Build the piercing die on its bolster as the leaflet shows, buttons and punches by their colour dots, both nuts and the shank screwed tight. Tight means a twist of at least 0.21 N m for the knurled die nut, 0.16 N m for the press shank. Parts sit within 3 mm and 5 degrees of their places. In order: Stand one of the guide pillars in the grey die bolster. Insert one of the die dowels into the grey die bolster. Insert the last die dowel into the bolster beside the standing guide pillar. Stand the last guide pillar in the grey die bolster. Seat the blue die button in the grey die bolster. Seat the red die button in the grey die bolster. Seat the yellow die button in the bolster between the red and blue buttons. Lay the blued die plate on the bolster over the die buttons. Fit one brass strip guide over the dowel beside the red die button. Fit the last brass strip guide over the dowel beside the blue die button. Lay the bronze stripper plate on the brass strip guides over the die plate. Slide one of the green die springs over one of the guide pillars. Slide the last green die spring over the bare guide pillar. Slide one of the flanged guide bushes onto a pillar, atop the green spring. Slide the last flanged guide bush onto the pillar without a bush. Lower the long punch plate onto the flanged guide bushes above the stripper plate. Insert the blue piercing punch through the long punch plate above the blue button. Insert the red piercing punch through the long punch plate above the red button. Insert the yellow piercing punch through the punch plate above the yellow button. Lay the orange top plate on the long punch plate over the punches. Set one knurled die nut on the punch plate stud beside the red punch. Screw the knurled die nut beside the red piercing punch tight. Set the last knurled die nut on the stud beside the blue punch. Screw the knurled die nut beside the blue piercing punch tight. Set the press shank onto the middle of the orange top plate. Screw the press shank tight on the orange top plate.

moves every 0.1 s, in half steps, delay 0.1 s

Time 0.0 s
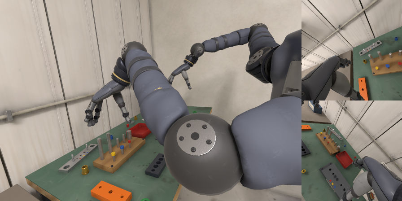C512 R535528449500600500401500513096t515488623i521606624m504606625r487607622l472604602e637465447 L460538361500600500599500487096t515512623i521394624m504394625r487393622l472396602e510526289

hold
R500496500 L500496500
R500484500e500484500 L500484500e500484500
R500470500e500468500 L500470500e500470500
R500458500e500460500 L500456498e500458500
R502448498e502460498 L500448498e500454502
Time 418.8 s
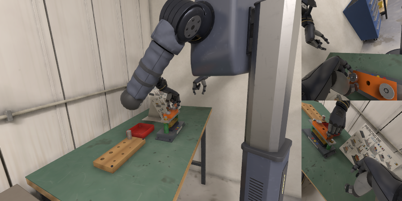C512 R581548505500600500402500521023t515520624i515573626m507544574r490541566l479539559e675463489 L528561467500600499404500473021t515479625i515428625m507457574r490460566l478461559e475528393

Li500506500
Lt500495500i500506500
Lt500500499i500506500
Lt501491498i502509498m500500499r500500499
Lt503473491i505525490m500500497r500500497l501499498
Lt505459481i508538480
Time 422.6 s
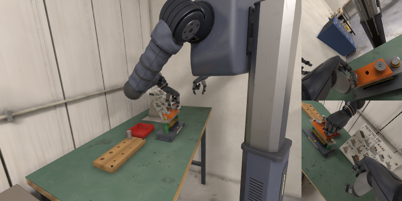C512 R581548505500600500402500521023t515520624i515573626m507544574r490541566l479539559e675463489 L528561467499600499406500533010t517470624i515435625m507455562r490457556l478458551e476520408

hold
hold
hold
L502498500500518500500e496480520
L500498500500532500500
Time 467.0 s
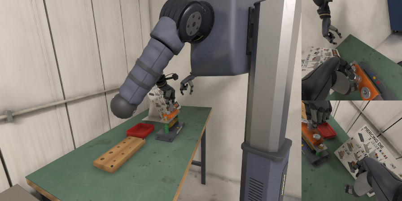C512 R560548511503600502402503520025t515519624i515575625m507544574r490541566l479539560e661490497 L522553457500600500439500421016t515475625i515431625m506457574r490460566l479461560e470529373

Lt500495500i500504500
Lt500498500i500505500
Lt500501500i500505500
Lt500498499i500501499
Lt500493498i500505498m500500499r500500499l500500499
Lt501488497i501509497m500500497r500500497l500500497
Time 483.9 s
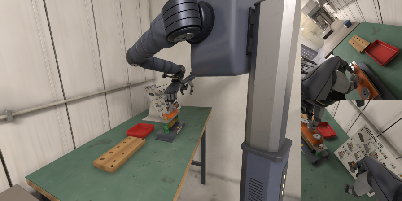C512 R561548511503600502402503520025t515519624i515575625m507544574r490541566l479539560e661490497 L522553457500600500562500579015t515473625i515433626m506455562r490458556l478458551e479483435

Lt500504500i500497500m500501506r500501506l501502505
Lm500500506r500501506l500502504
Lm500500506l501502504
L502500500500498500500m500501505r500500502l501502503
L500500498500468500500m500501504r500500502l501501503e496494499
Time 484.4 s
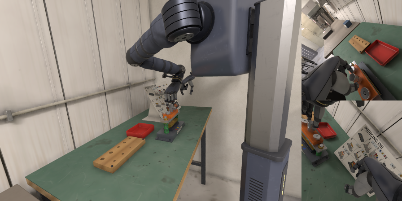C512 R560548511503600502402503520025t515519624i515575625m507544574r490541566l479539560e661490497 L522553457500600500562500579020t515478625i515429626m506456570r490459562l478461556e479483435

L500500498500426500500t500499500m500500502r500500502e484494490
L498500502500402500500m500500502r500500502
L498500502500396498500r500500502l500500501
L498500500500396498500m500500501
L498500498500396500500l500499501
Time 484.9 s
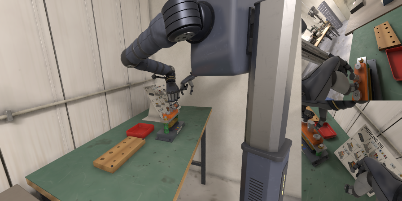C512 R561548511503600502402503520025t515519624i515575625m507544574r490541566l479539560e661490497 L522553457500600500491500600019t515477625i516429626m506457574r490459565l479462559e473484431

L500500498500396500500e442528435
L500500498500396498500
L498500498500396498500
L498500500500396500500
L500500498502396500500
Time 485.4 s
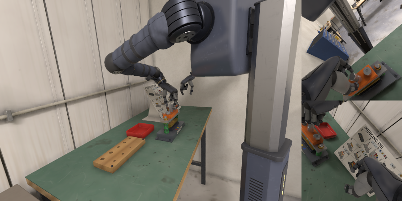C512 R561548511503600502402503520025t515519624i515575625m507544574r490541566l479539560e661490497 L522554457500600500417500556019t515477625i516429626m506457574r490459566l479461559e458490413

L500500498502398498500
L500500498502402498500
L502500498502408500500e475502435
L502498498502422498500e488526440
L502498498502446498500e499536455
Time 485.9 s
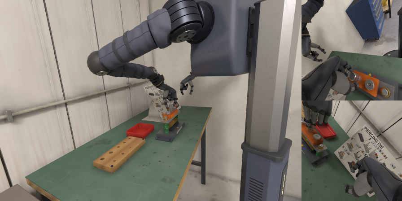C512 R560548511503600502402503520025t515519624i515575625m507544574r490541566l479539560e661490497 L522554457500600500409500459019t515477625i516429626m506457574r490459566l479461559e448490393

L502500498500466500500e504536470
L502500500500474500500e517558467
L504500501502476500500e540600453
L502500500502474500500e567628444
L500500500500474500500e584628448
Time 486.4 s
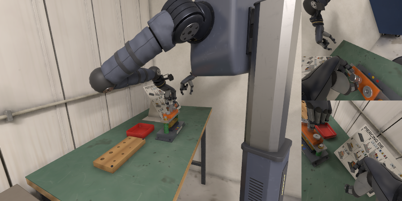C512 R560548511503600502402503520025t515519624i515575625m507544574r490541566l479539560e661490497 L523553457501600501426501432019t515477625i516429626m506457574r490459566l479461559e452506382

L498500500500474502500e593608458
L498502498500478502500e574574470
hold
hold
hold
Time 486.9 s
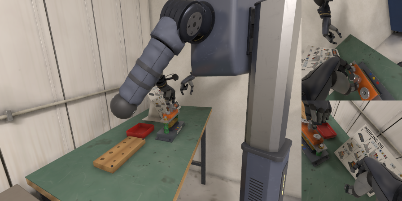C512 R561548511503600502402503520025t515519624i515575625m507544574r490541566l479539560e661490497 L522554457500600500439501420019t515477625i516429626m506457574r490459566l479461559e470529372

L500500500
Lt500493500i500506500
hold
Lt500493500i500506500
Li500506500
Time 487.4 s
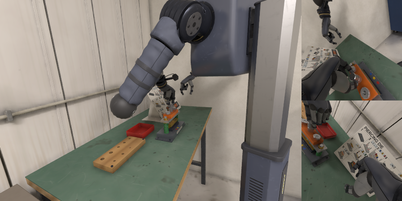C512 R561548511503600502402503520025t515519624i515575625m507544574r490541566l479539560e661490497 L522554457500600500439500421012t515472625i516434626m506457574r490459566l479461559e470529373

Lt500496499i500503499
Lt500492498i500507498m500500499r500500499l500500499
L500500500t501488496i501510496m500500497r500500497l501500497
Lt501486496i502512497
L500500500500524500500m500500497r500500497
L500500500500564500500m500500497r500500497l501500498
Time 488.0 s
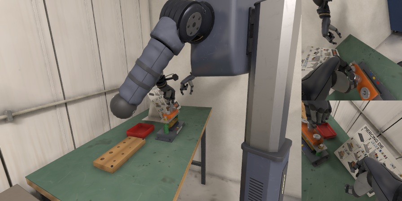C512 R560548511503600502402503520025t515519624i515575625m507544574r490541566l479539560e661490497 L522554457500600500437500422009t515470625i515436625m506457571r490459563l479461557e470529373

L500500500500594500500m500500497l500500498
L500500500500604500500t501488496i501512496m500500497r500500497l500500498
L500500500500604500500m500500497l500500498
L500500500500604500500m500500497r500499497l500499498e512476588
L500498500500604500500
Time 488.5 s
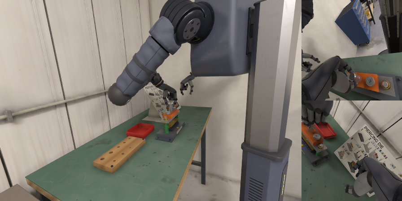C512 R560548511504600502402503520025t515519624i515575625m507544574r490541566l479539560e661490497 L522554457500600501400500499009t515470624i515436625m506456567r490460559l479461554e465521388

L500498500500604500500m500500497r500499498l500499498e520462592
L502498500500606500500e506430597
L502498500500604500500i502511497m500499498r500499498l500499499e499402602
L500498500500604500500e508390600
L500498500500604500500e524396591
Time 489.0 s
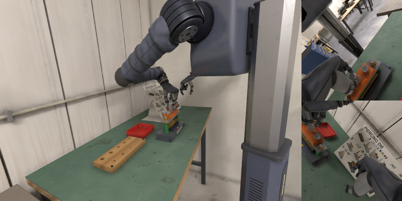C512 R560548511504600502402503520025t515519624i515575625m507544574r490541566l479539560e661490497 L522554457501600500444500583010t516470624i515436625m507456563r490458557l478459551e467506414

L500500500500604500500e537410579
L500500500500602500500e541418566
L498498500500602500500
L498500498500604500500e537482530
L500500498500582500500e520512510
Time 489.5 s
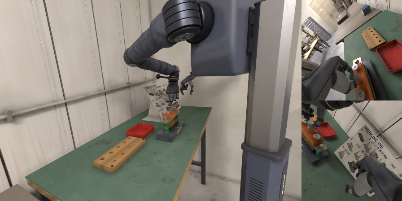C512 R561548511503600502402503520025t515519624i515575625m507544574r490541566l479539560e661490497 L522554457501600500538500592010t515470624i515436625m507456563r490458556l478459551e476483433

L498498500500538500500
Lt499488497r499499500
hold
L500500498500500502500
hold
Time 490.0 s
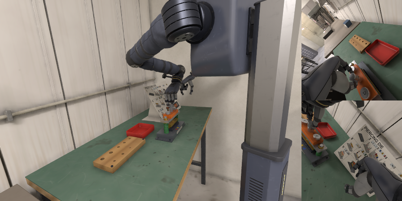C512 R560548511503600502402503520025t515519624i515575625m507544574r490541566l479539560e661490497 L522554457500600499561500579010t514471624i515436625m507456563r490457556l478459551e478484435

hold
Lt501493499i501506499
Lt500501500i500501500
Lt500502500i500498500
Lt500503500i500497500
L500500500t500503500i500496500
Lt500504500i500496500m500501503r500501502l500500502
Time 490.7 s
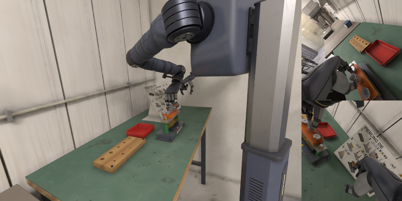C512 R561548511503600502402503520025t515519624i515575625m507544574r490541566l479539560e661490497 L522554457500600499561501579014t514474625i515434625m507456563r490457556l478459551e479484435

Lm500500506r500502504l500501504
Li500498500m500502507r500501503l500501503
Lm500500506r500501507l501503504
Lm500500505l501502503
L500500500500476500500m500500502l501501504
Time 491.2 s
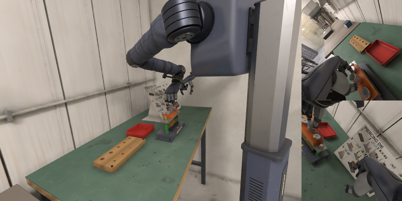C512 R561548511503600502402503520025t515519624i515575625m507544574r490541566l479539560e661490497 L522554457500600499561501579019t514477625i515430625m507457571r490459563l478461556e479484435

L500500500500434500500t501500500m500500502l501500502e482508486
L498500500500406498500r500500501
L498498500502398498500l500500501
L498500498500396500500m500500501
L498500500500396500500
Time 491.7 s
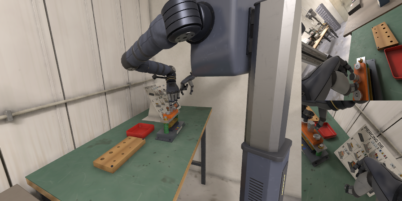C512 R561548511503600502402503520025t515519624i515575625m507544574r490541566l479539560e661490497 L522554457500600500505500600019t515477625i516430625m507457573r490459566l479461559e473488430

L500500500500396498500
L500498498500396498500
L500500498500396500500
L500500500500396500500
L500500498502396498500
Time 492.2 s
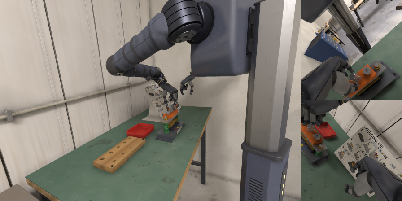C512 R560548511503600502402503520025t515519624i515575625m507544574r490541566l479539560e661490497 L522554457500600499414500551019t515477625i516430625m507457574r490459566l478461559e459492413

L500498498502396498500
L500498498502398498500
L500500498502402500500e474504429
L502498498502418498500e491528437
L504498501502444498500e502538453
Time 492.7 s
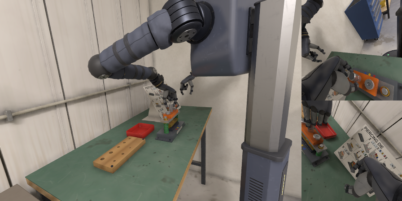C512 R560548511503600502402503520025t515519624i515575625m507544574r490541566l479539560e661490497 L522554457499600499405499467019t515477625i516430625m507457574r490459566l478461559e448493392

L502500500502466500500e506534471
L500500500502474500500e509532477
L502500500500476500500e518548473
L504498501500478500500e545590460
L502500500502478500500e571616452
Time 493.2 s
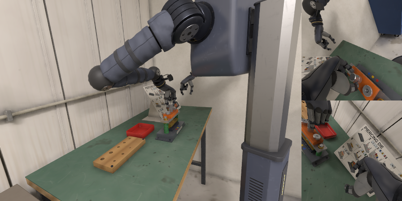C512 R560548511503600502402503520025t515519624i515575625m507544574r490541566l479539560e661490497 L523553457500600500425501434019t515477625i516430625m507457574r490459566l478461559e451504383

L498502498500476502500e583612454
L498500498500476502500e583590464
L500500500500484500500e555554479
hold
hold
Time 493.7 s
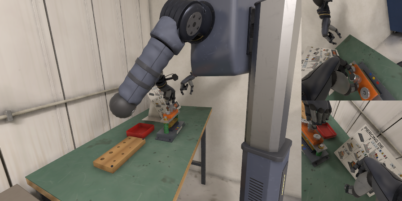C512 R561548511503600502402503520025t515519624i515575625m507544574r490541566l479539560e661490497 L522554457501600500439501421019t515477625i516430625m507457574r490459566l478461560e469529373

hold
Lt500496500i500503500
L500500498t500494500i500505500
Lt500494500
Lt500495500i500505500
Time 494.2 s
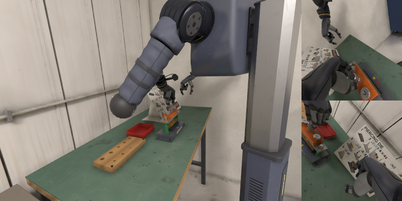C512 R560548511503600502402503520025t515519624i515575625m507544574r490541566l479539560e661490497 L522554457500600500439501421015t515474625i516432626m507457574r490459566l478461560e470529373

Lt500495500i500505500
Lt500499500i500501500
Lt500495498i500505498
Lt500491497i501509497m500500497r500500497l501499498
L500500500500504502500t501488496i502512496
L500500500500536502500m500500497r500500497l501499497e505502515
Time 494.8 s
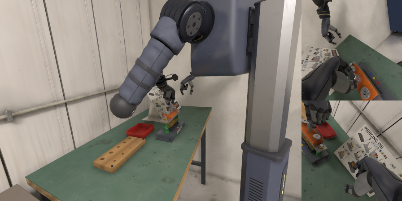C512 R561548511503600502402503520025t515519624i515575625m507544574r490541566l479539560e661490497 L522554457500600500438500421010t515471624i515436625m507457573r490459564l479461558e470529373

L500500500500576500500m500500497r500500497l501500497
L500500500500596498500i501511497m500500497
L500500500500600500500m500500497r500500497l500500498
L500500500500600500500m500500497r500499497l500500498
L500500500500600500500
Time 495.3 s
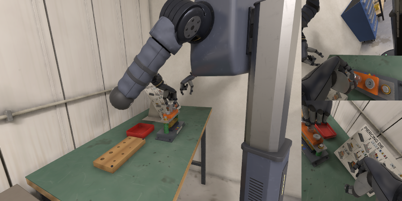C512 R560548511503600502402503520025t515519624i515575625m507544574r490541566l479539560e661490497 L522554457500600500403500475009t516470624i515436625m507457568r490459561l479461555e467524385

L500500500500598500500t500489497m500500497r500499497l500499498
L500500500500598500500e512458588
L500500500500600500500e499430594
L502500500500600500500m500499498r500499498l500499499e496404597
L500500500500598500500e505392595
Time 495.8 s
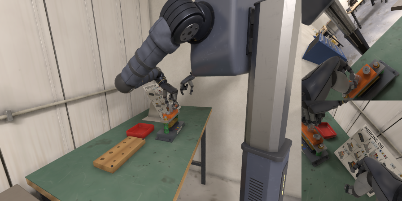C512 R560548511504600502402503520025t515519624i515575625m507544574r490541566l479539560e661490497 L522554457501600500423500564009t516470624i515436625m507457565r490458557l478459552e468512408

L500500500500598500500e520394590
L500500500500598500500e535412579
L500500500500600500500e542434562
L500500500500600500500e542436552
L498502500500594500500
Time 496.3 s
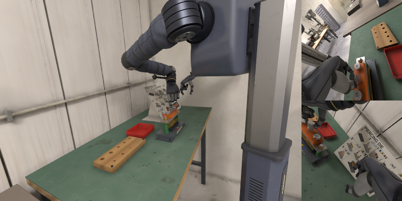C512 R561548511503600502402503520025t515519624i515575625m507544574r490541566l479539560e661490497 L523554457501600500515500599010t516470624i515436625m507456563r490458556l478459551e473487430

L500500500500560500500
L500500498500522500500
L498500500500504500500
L498500500
Lt499491498i501509498m500499500r500499500
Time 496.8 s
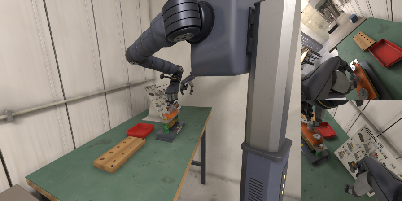C512 R560548511503600502402503520025t515519624i515575625m507544574r490541566l479539560e661490497 L522554457500600500550500587010t516471624i515436625m507456563r490458556l478459551e478481436

Lt500497499i501503499m500499500r500499500
Lt500501500i500499500m500501500r500501500
Lt500502500i500498500m500501500r500501500
Lt501503500i500497500
Lt501503500i500496500
Li500497500
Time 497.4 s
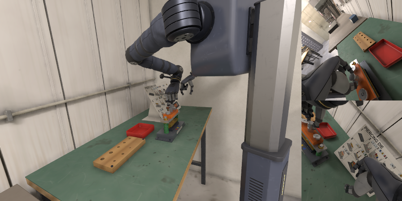C512 R560548511503600502402503520025t515519624i515575625m507544574r490541566l479539560e661490497 L522554457500600500550500587014t515473624i515434625m507456563r490458556l478459551e478481435

Lt500502500i500498500m500500505r500500503l500501501
L500500500500496500500t499502500i500499500m500500506r500501504l501502506
L500500500500464500500i500499500m499499507r500502507e493496496
L500500500500428500500m499500506l500501503e480498488
L500500500500410500500m500500502r500501504l500500502
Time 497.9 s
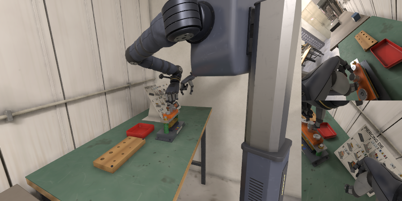C512 R561548511503600502402503520025t515519624i515575625m507544574r490541566l479539560e661490497 L522554457500600500540500592019t515476624i515430625m507456569r490459561l479461556e478480435

L498500498500406500500m500500502l500500502
L498500498500406498500m500500502r500500502
L500500498500406498500l501500502e448528446
L500500500500406500500
L498500500500408500500m500500501
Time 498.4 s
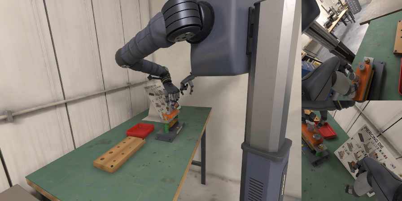C512 R560548511503600502402503520025t515519624i515575625m507544574r490541566l479539560e661490497 L522554457500600500463500593019t515477624i515429625m506456573r490460565l478461559e466485425

L498500498500408498500r500500501
L500500498500406498500
L500500500502406500500
L500500498502410500500
L500498498500442498500
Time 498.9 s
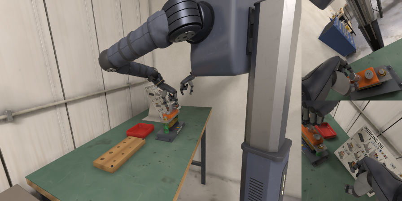C512 R560548511503600502402503520025t515519624i515575625m507544574r490541566l479539560e661490497 L522554457500600500405500530019t515477624i515429625m506456574r490460566l479461560e453487406

L502498498
hold
hold
hold
hold
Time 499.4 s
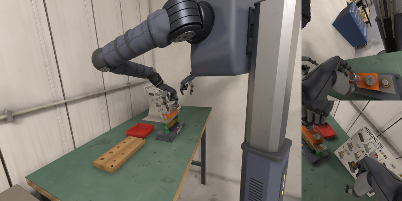C512 R561548511503600502402503520025t515519624i515575625m507544574r490541566l479539560e661490497 L523554457501600500400501496019t515477624i515429625m506456574r490460566l479461560e449486401

hold
hold
L498500502
hold
hold
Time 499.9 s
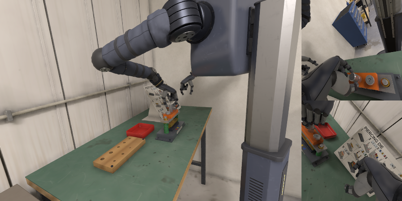C512 R560548511503600502402503520025t515519624i515575625m507544574r490541566l479539560e661490497 L522554457501600500400501497019t515477624i515429625m506456574r490460566l479461560e449487400

hold
Lt500495500i500504500
hold
Li500504500
Lt500496500i500504500
Lt500496500i500505500
Li499500500
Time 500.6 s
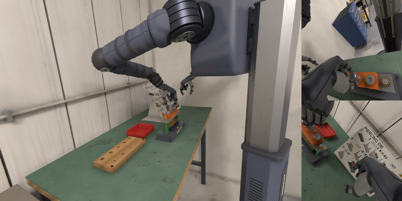C512 R560548511503600502402503520025t515519624i515575625m507544574r490541566l479539560e661490497 L522554457501600500400501497013t515472624i515433625m506456574r490460566l479461560e449487400

Lt500493498i501508498r500500499
Lt502476491i504525490m500500497r500500498l500500498
L500500500500498500500t505462481i508539480r500500497
Lt506459479i509541477m500500497r500500497l501500497
Lt506459478i509541477m500500497r500500497
Lm500500497r500500497l501500497
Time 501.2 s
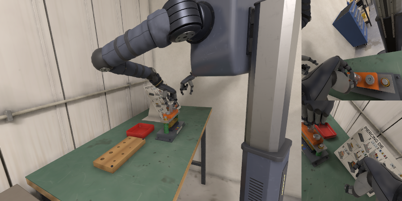C512 R560548511503600502402503520025t515519624i515575625m507544574r490541566l479539560e661490497 L522554457501600500400501496007t515468624i515435625m506456571r490460563l479461557e449487400

Lm500500497r500500497
Lm500500497r500500497l500500498
Lm500500497r500500497l500500498
L502498500500512500500
L502500500500534500500i509542476m500500497r499499498l500499498
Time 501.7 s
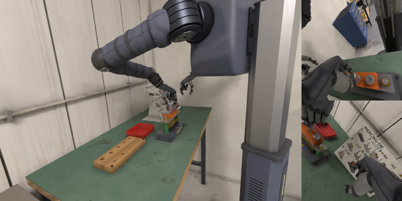C512 R560548511503600502402503520025t515519624i515575625m507544574r490541566l479539560e661490497 L522554457501600500400501497007t515468624i515435625m507456566r491461559l479461554e449487400

L502500500500550500500
L502498500500554500500
L502498498500542500500t504461479m500499499r500499499l500499499
L500498498500520500500
hold
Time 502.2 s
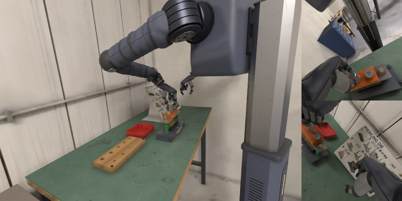C512 R561548512503600502402503520025t515519624i515575625m507544574r490541566l479539560e661490497 L522554457501600500406501534007t518468624i515435625m507456563r490460557l479459552e454488408

Lt501461479r500498499l500499499
hold
L500500498500510502500
L500500498500526502500
L500498498500528500500
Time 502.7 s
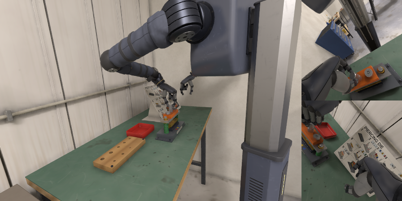C512 R560548511503600502402503520025t515519624i515575625m507544574r490541566l479539560e661490497 L522554458500600500409500541007t518467624i515435625m507455563r490457556l478458551e455487410

L500498498500516500500
hold
L499498496
Lt499461479
L499500496500510500500
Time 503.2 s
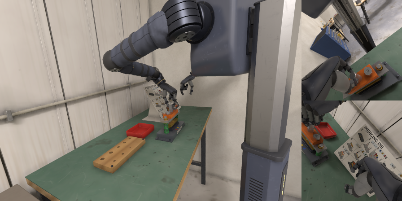C512 R560548511503600502402503520025t515519624i515575625m507544574r490541566l479539560e661490497 L522554458501600500413500550007t519467624i515435625m507455563r490457556l478458551e457487413

L499500496500526500500
L498498498500530500500
hold
Lt498461479i509543475
L499498496500502502500
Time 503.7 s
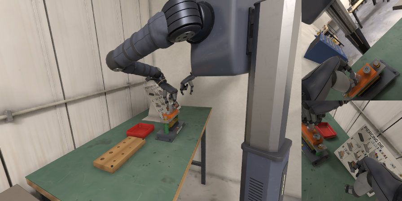C512 R561548512503600502402503520025t515519624i515575625m507544574r490541566l479539560e661490497 L522554458501600500422501562007t520467624i515435625m507455563r490457556l478458551e459487416

hold
hold
L499500496500518500500t497461479
L499498496500534500500
L499498496500526502500
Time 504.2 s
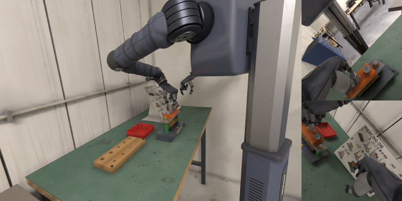C512 R560548511503600502402503520025t515519624i515575625m507544574r490541566l479539560e661490497 L523554458501600500427501569007t519467624i515435625m507455563r490457556l478458551e460487417

Lt496461479
hold
L496498497500502500500
hold
Lt495462479
